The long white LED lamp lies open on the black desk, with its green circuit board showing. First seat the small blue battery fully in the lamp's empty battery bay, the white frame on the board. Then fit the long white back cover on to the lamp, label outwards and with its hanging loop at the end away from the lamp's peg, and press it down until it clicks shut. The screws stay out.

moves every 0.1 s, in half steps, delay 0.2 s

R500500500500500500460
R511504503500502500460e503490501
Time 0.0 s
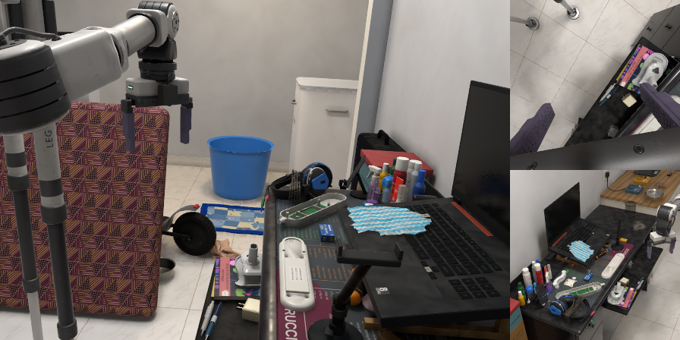C518 R458556452500600501574499568110e438518366

R531512509500508500460e505468506
R557520515501514502500e514470515
R581528521503520501460e526498525
R597532527504524498460
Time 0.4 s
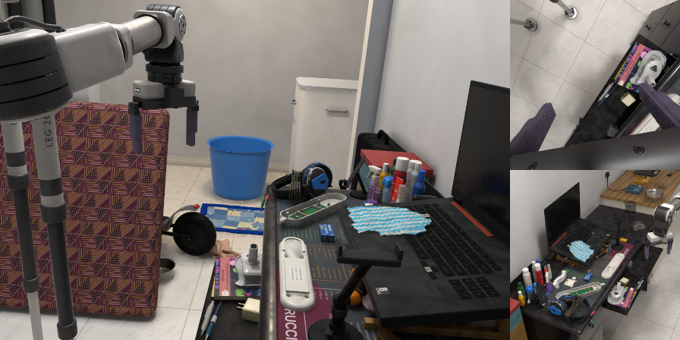C518 R465559454500600500577500563093e440514368

R601536529502526499471
R603536530502526499500
R605536529502526499500
R605536529504528500500
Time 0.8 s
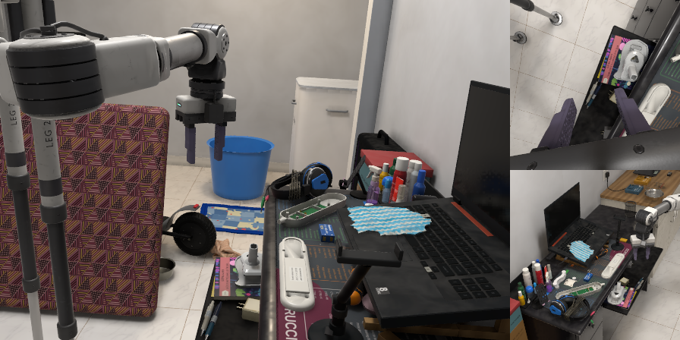C518 R486566460499600502588500548050e448516377

R603536530504528500500
R605536529502526499500
R605536529502526499500
R605536529504526498500
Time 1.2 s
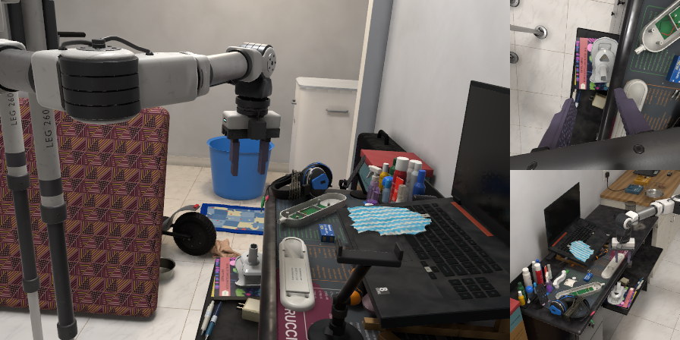C518 R508574465499600504595500530050e457520389

R605536529504526498500
R602542528502524499500
R598550528501524497500
R590560526501522497500
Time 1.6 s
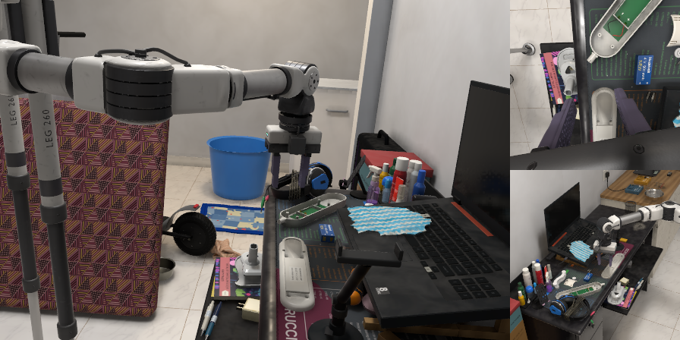C518 R530582471499600506599501511050e465523406

R582570523504518498500
R562566520502512499500
R540552513501508497500
R522530509
